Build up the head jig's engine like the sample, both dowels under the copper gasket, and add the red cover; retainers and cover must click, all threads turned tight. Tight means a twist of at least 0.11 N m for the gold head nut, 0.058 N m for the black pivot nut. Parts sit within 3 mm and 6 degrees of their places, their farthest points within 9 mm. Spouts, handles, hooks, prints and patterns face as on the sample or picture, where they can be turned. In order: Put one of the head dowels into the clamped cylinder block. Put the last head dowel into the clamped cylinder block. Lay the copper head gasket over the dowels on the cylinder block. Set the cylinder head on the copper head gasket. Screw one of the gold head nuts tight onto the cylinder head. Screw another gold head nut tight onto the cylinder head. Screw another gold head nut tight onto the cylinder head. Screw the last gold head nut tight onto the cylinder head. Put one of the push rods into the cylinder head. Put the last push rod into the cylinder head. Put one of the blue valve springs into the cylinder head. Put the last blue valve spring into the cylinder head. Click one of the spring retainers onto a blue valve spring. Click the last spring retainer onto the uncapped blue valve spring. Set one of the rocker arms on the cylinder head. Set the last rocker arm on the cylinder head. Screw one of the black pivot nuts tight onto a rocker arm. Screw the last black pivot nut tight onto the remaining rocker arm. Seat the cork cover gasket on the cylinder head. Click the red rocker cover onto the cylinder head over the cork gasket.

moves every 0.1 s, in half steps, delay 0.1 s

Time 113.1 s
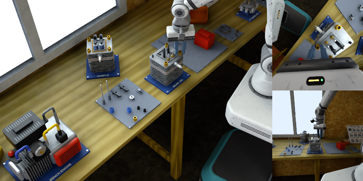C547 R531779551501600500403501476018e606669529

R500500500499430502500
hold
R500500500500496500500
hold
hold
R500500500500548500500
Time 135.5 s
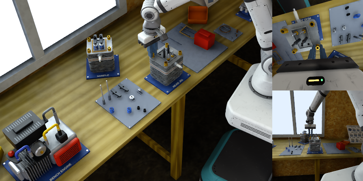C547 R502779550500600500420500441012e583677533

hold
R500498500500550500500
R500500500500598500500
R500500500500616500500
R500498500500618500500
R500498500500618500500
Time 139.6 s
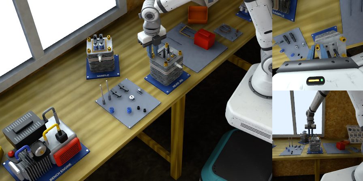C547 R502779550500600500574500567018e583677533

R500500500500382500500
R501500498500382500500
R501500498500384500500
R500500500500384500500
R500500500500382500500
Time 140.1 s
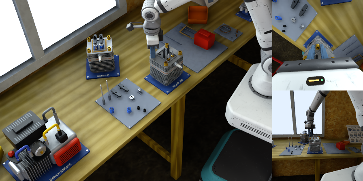C547 R502779550500600500475500597018e583677533

R500500500500382500500
R500498500500382500500
R500498500502382501500
R500500500502382501500
R500500500500382500500
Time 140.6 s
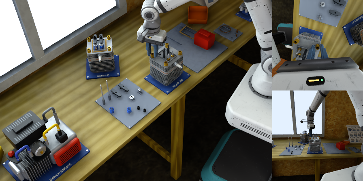C547 R502779550500600500403500522018e583677532

R500500500500382500500
R500500500500390500489
R502500501500430500500
R500500500
hold
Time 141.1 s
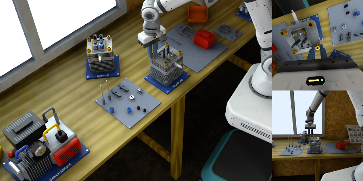C547 R502779550500600500419500441013e583677533

hold
hold
R500500500500548500500
R500500500500596500500
R500500500500616500500
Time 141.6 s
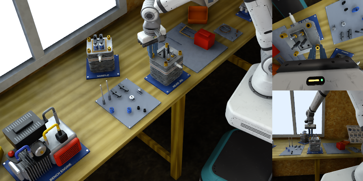C547 R502779550500600500404500472012e583677533

R500500500500618500500
R500500500500618500500
R500500500500618500500
R500500500500618500500
R500500500500618500500
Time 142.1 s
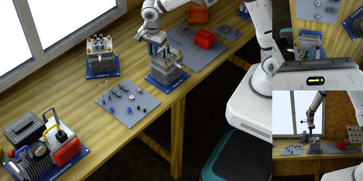C547 R502779550500600500431500572012e583677533

R500500500500618500500
R500500500500618500500
R500500500500618500500
R500500500500618500500
R500500500500618500500
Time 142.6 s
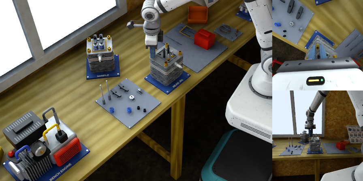C547 R502779550500600500532500595012e583677533

R500500500500618500500
R500500500500616500500
R500500500500616500500
R500500500500618500500
R500500500500618500500
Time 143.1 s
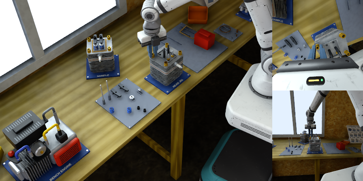C547 R502779550500600500599500516012e583677533

R500500500500618500500
R500500500500618500500
R500500500500618500500
R500500500500618500500
R500500500500618500500
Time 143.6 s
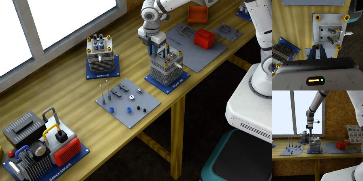C547 R502779550500600500559500420012e583677533

R500500500500610500510
R500500500500570500506
R500500500500526500500
hold
R500498500500492500500
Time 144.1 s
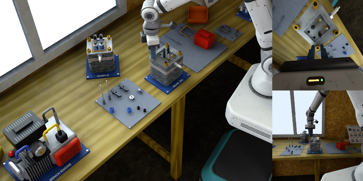C547 R502780550500600500510500401018e582677533

R500498500500452500500
R500500500500410500500
R500500500500392500500
R500500500500388500500
R500500500500386500500
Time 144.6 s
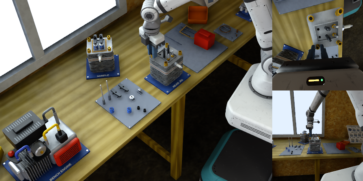C547 R501779550501600500575499434018e582677533

R502500501500386500500
R502500501500388500500
R500498500500388500500
R500498500500388500500
R500500500500386500500
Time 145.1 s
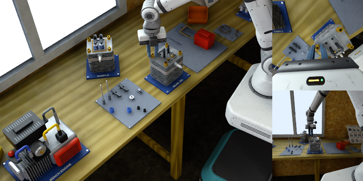C547 R502779550500600500595500532018e583677533

R500500500500386500500
R500500500500388500500
R500500500500388500500
R500500500500386500500
R500500500500386500500
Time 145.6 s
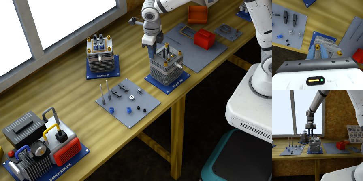C547 R502779550500600500519500598018e583677533

R500500500500388500500
R500498500500388500500
R501498498500386500500
R501500498500386500500
R500500500500396500489
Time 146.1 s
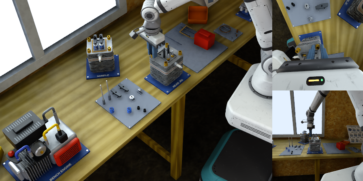C547 R502779550500600500424500565018e583677533

R500500500500434500500
hold
R500500500502496501500
hold
R500500500500500500500
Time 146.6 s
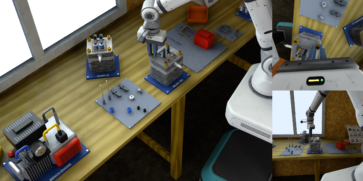C547 R502779550500600500408500540012e583677533

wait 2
R500500500500544500500
R500500500500588500500
R500500500500604500500
R500500500500604500500
R500500500500604500500
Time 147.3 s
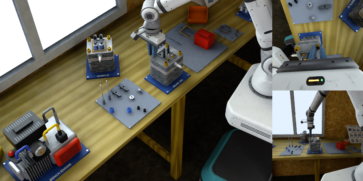C547 R502779550500600500448500585012e583677533

R500500500500606500500
R500500500500606500500
R500500500500606500500
R500500500500606500500
R500500500500604500500
